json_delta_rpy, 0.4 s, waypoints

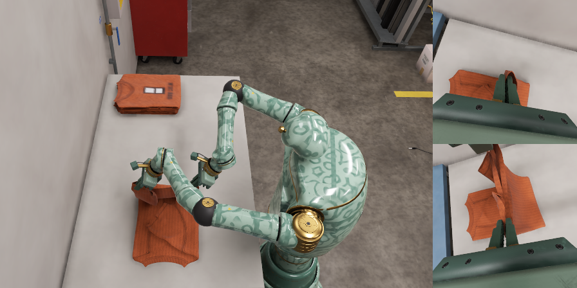R 469 -9 231, 55 11 -83, 19 -98 0, 6. L 678 37 228, 53 10 -84, 20 -98 1, 3. Base. Camera 283 940 1563, 7 -66 -75, -99 -16 5

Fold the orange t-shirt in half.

{"right": {"position": {"x": -6.5, "y": 39.5, "z": -20.0}, "rotation": {"roll": 0.3, "pitch": 0.8, "yaw": 0.1}}, "left": {"position": {"x": -6.5, "y": 39.5, "z": -20.0}, "rotation": {"roll": 0.0, "pitch": 0.1, "yaw": 0.0}, "grip": 0.01}, "base": {"forward": 0.0, "left": 0.1, "turn_left": 0.0}}
